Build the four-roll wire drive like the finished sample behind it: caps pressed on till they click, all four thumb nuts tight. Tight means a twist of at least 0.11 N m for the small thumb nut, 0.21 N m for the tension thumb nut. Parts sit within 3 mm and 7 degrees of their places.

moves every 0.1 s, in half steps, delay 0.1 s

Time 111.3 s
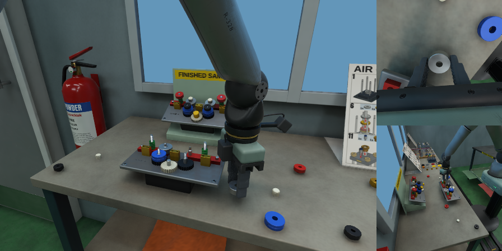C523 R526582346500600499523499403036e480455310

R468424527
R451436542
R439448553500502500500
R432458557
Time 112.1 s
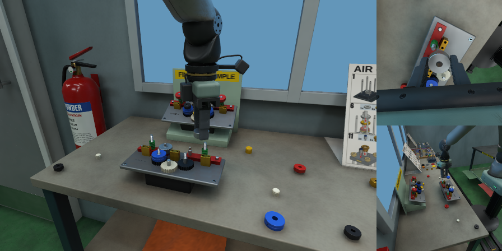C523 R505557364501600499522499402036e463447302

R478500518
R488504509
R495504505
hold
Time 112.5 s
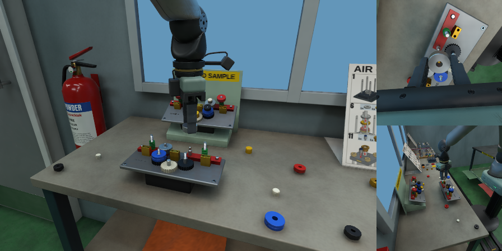C523 R500557369500600499522499402036e461448304

hold
hold
R500510500
R502522499e493512514
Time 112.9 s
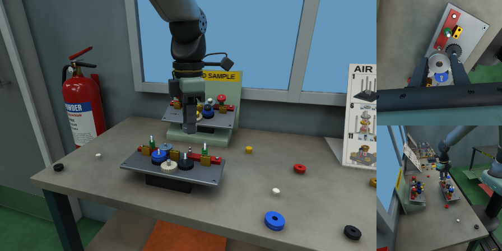C523 R499557369500600500522500402036e461449304

R502538499e495518522
R499548498
R501544498
R500534500
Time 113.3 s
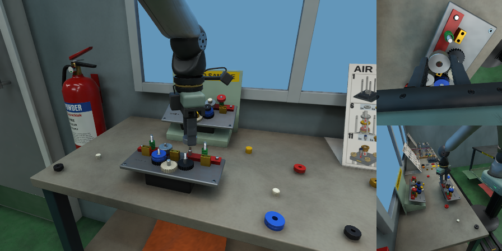C523 R500566369500600499522499402036e461452308

R500528500
R500526500
R500522500
R500518500
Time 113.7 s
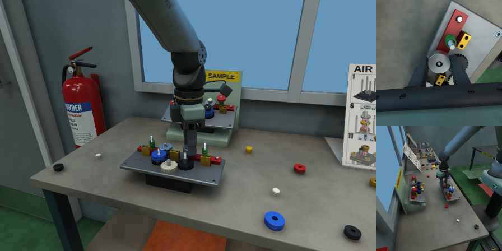C523 R500572369500600499522499402036e461455311

R500510500
hold
hold
R500500500498500501514
R500500500498500501507
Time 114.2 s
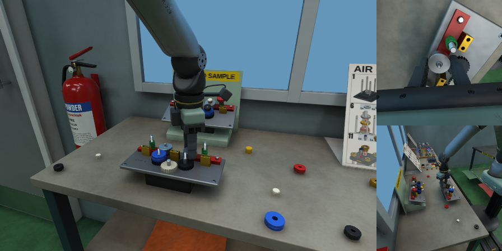C523 R500574369500600500522499402036e462456313

hold
R500500500
R500492500
R500478500
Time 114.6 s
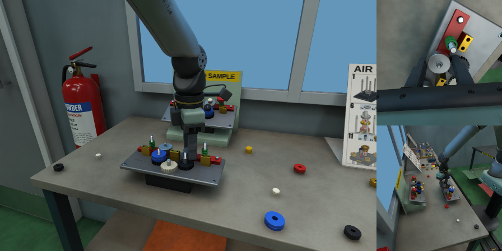C523 R500574369500600499522499402043e462456313

R500458500
R501440498
R513440486
R531460469
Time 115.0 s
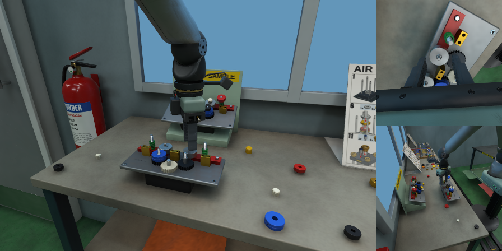C523 R500566369500600499522499402043e461452308

R551488450500500500508
R566510435
R571524430
R572530428
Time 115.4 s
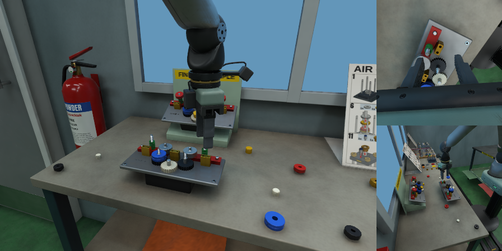C523 R510562358500600499522499402051e466448302

R572532428
R572532428
R571532430
R565530433
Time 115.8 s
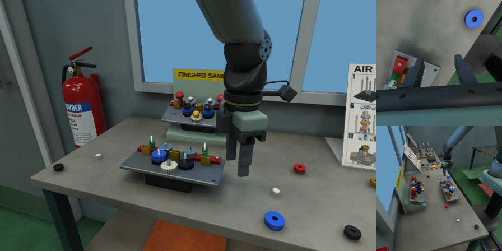C523 R526568342500600499522499402051e476447301

R557528442
R544528454
R531526469
R516520483
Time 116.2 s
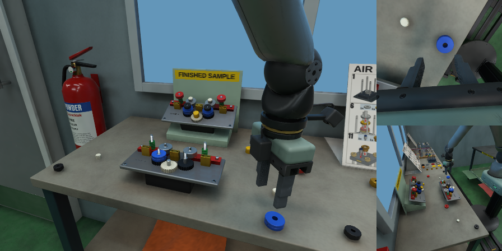C523 R539575329500600499522499402051e486449301

R507512494
R501504498
R502500499502500499500
hold
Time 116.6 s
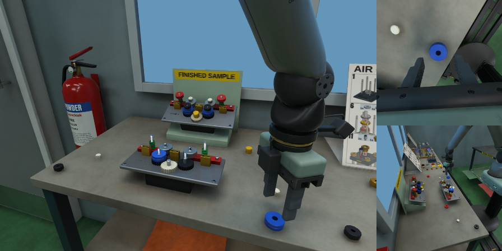C523 R541578327500600499522499402051e489451302

R500500500
R499508502
R501520502
R501534502
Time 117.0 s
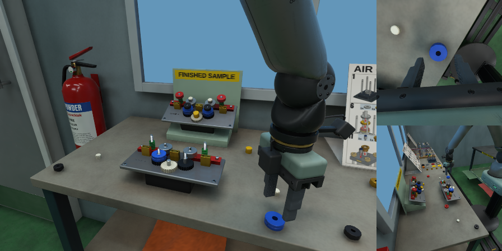C523 R541579327500600500522500402051e489451301

R501544502
R501540502
R500528500
R500516500500498500500
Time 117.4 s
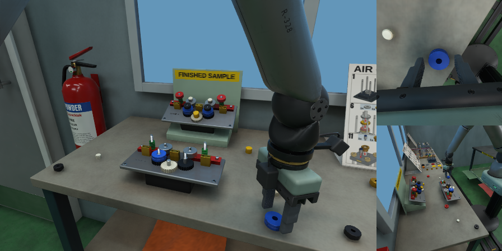C523 R542587328500600500522500402051e493455305

hold
hold
R500498500500500500481
R500500500
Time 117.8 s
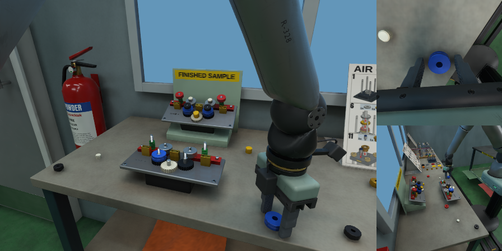C523 R542589328500600500523500403051e494456306

hold
hold
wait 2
R495486503500498500500e486494502
R488472509500492500500
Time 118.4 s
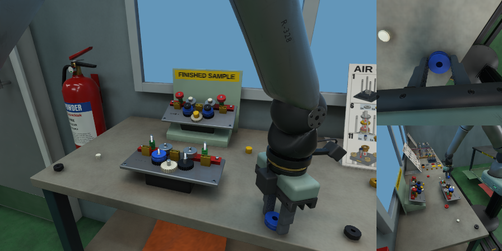C523 R542589328500600500523500403037e494456306

R469460523500480500500
R451454535500466500500
R437456545500458500500
R433462546498456501500
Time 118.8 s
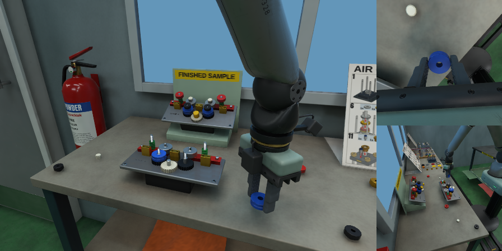C523 R533580334500600500541500409037e487451304

R432464549498456501500
R432464549500456500500
R432466549501456502500
R432466549501454502500
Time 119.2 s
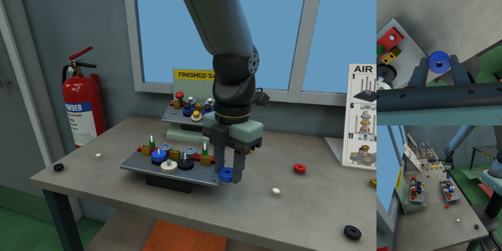C523 R518572344500600499570499428037e477447300

R434466548500456500500
R438466547500458500500
R445472541500462500500
R455482532500470500500
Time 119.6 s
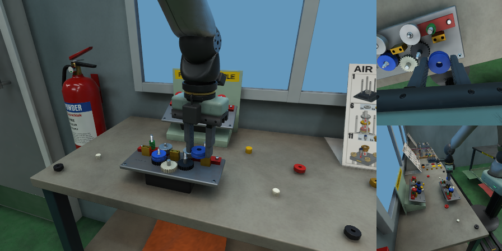C523 R504564355500600499590499456037e471444297

R467492523500478500500
R479502516501486502500
R488506509501492502500
R497506503
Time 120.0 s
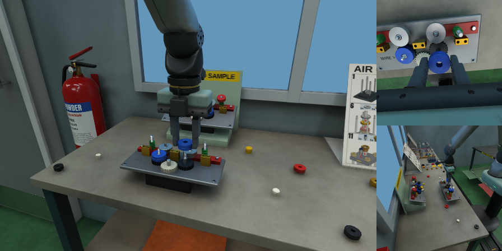C523 R497563360500600499595500470037e469444298

hold
hold
hold
R500508500
R500518500499500498500
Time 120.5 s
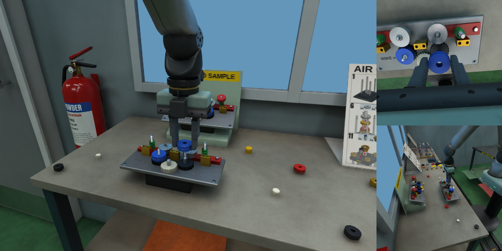C523 R497564360500600499595500470037e469445298

R500522500
R500522500
R502526499
R500528500
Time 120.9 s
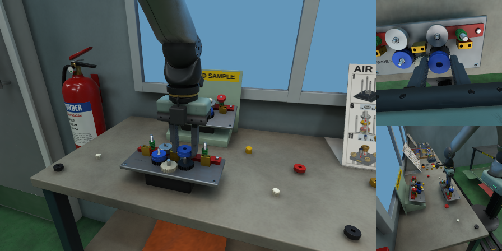C523 R497569360501600499595499470037e470447301

R500524500
R500518500
R500510500
hold
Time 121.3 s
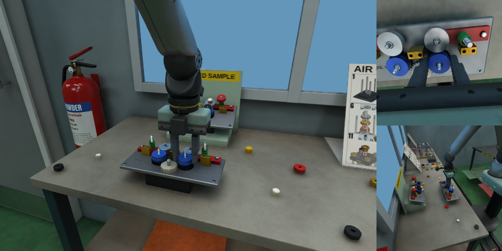C523 R497574360501600499595499470037e470449304

hold
R499500498500500500514
R499500498500500500506
hold
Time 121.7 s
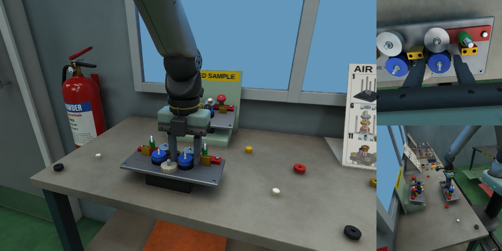C523 R497574360500600499595499470051e470449304

hold
R501492502
R501478502
R502456499
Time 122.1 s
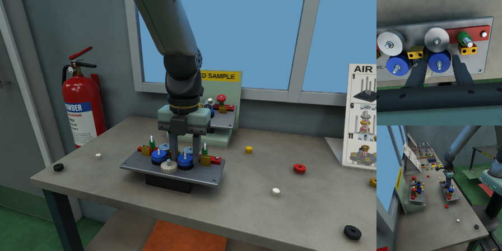C523 R497573360501600499595499470043e470449304

R502436501500498500500
R513438511500488500500
R533460524500474500500
R551488538498462501491
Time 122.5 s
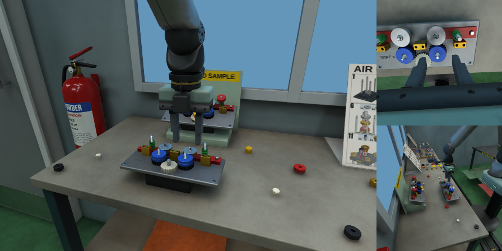C523 R499561361501600500597499477043e470445298

R562510548500454500500
R569522550500448500500e543540547
R571524550500446500500e547546546
R571526552500446500500e552548542
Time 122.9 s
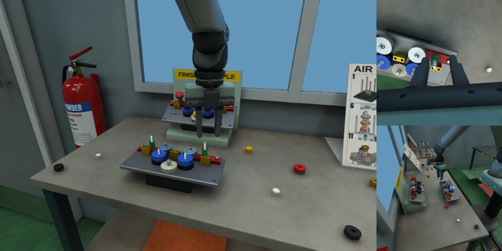C523 R513563372501600499599500513034e478451305

R571526552502448499500
R571526552502446499500
R571526552500446500500
R569526552500448500500
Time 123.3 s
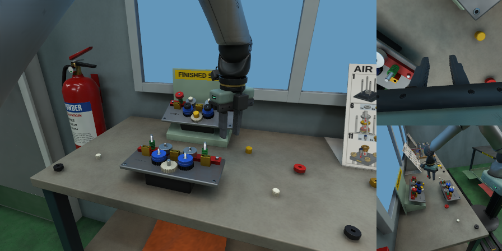C523 R529568384501600499585500553034e490462314

R566528549502450499500
R559526543502456499500
R548526533500464500500
R533524524500476500500
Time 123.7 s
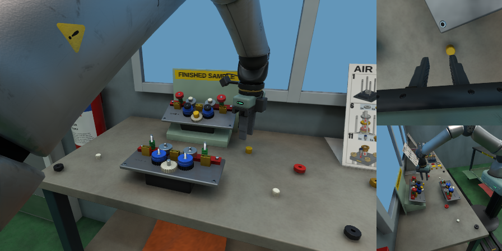C523 R543574394500600499561501579034e502477321

R518520514502486499500
R506514507
hold
R500502500500500500500
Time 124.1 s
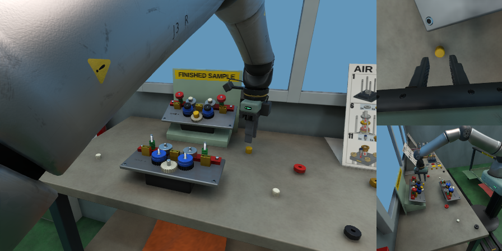C523 R546578397500600500553500585034e506485323

hold
hold
R501512502
R501526502
R501538502
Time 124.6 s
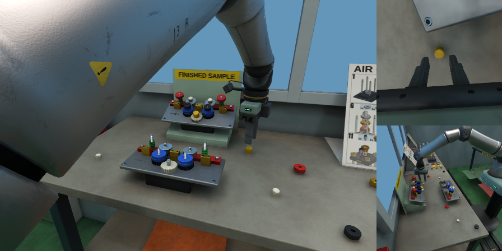C523 R547580397500600500553500585034e506485324

R500542500
R500536500502500501500
R500520500
R500508500500500500500
